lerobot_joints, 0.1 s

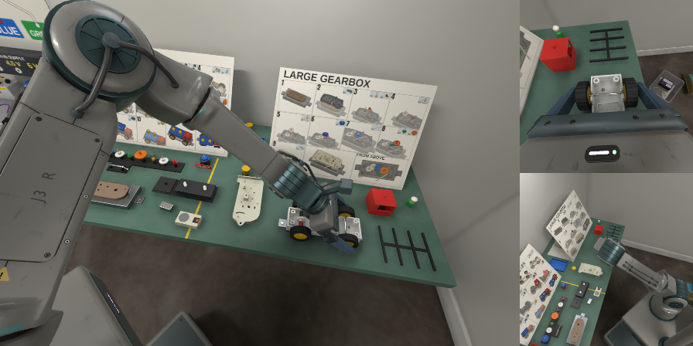R joints -37 59 -46 108 -57 10 -52, 638 -115 36, 41 -64 -65, -84 -54 1, 110. Torso joints 501. Camera 266 -129 550, 51 42 -75, 67 -74 5
{"j1.pos": -37.5, "j2.pos": 58.9, "j3.pos": -45.9, "j4.pos": 107.8, "j5.pos": -56.9, "j6.pos": 9.9, "j7.pos": -52.3, "grip.pos": 100, "t1.pos": 500.7}

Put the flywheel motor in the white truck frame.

{"j1.pos": -36.2, "j2.pos": 53.3, "j3.pos": -43.8, "j4.pos": 108.5, "j5.pos": -57.1, "j6.pos": 13.9, "j7.pos": -55.9, "grip.pos": 100, "t1.pos": 500.9}
